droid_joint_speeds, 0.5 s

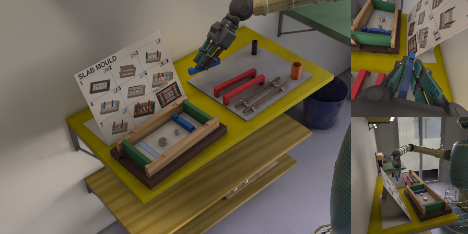R joints 109 54 74 106 119 44 -26, 789 -127 128, 27 66 -70, 93 -38 0, 16. Torso joints 403. Base. Camera -63 958 1141, 50 -54 -68, -77 -63 -7

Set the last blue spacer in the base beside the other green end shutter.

[0.41, -0.37, -0.36, 0.28, -1.01, -0.28, 1.82, 1.00, 0.000, 0.000, 0.000, 0.000]
